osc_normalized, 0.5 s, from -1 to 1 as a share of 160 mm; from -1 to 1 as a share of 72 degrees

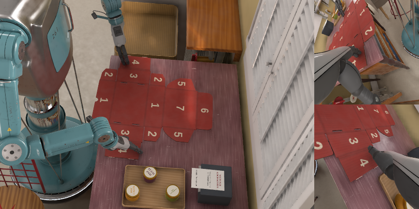R 353 -274 792, -27 -14 -95, 85 43 -30, 28, tips 55 104 74, 27 140 101, 5 153 102. L 300 268 782, 13 22 -97, -38 91 16, 96, tips 15 36 106, 21 -130 107, 4 -130 108. Base. Camera 513 -1057 2224, -1 59 -81, 99 11 6

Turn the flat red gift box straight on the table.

[-0.051, -0.010, 0.069, 0.006, -0.001, -0.018, 0.42, 0.000, 0.000, 0.000, 0.000, 0.000, 0.000, -0.005, 0.009, -0.012, 0.013, -0.019, 0.190, -0.026, 0.029, 0.036, -1.00, 0.000, 0.000, 0.000, 0.000, 0.000, 0.000, 0.000, 0.000, 0.000, 0.000, 0.000, 0.000]
